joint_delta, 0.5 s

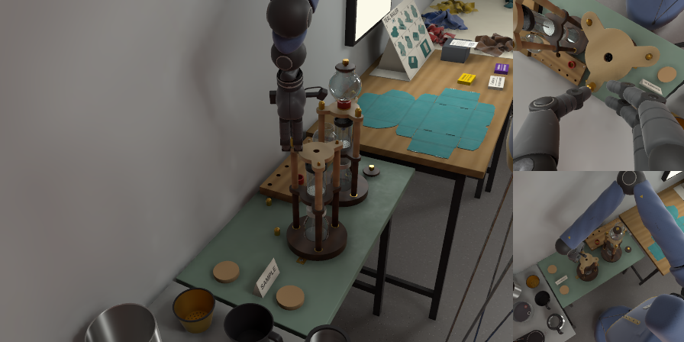R joints 107 3 -122 108 -71 4 77, 659 31 307, 11 -25 -96, -39 88 -27, 24, tips 0 -24 176, 15 23 178, -15 22 178. Torso joints 932. Base. Camera 163 998 946, 44 -70 -56, -87 -50 -7

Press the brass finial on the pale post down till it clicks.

R484497492490505487496501t500500500i500500500m500501500 B500500500
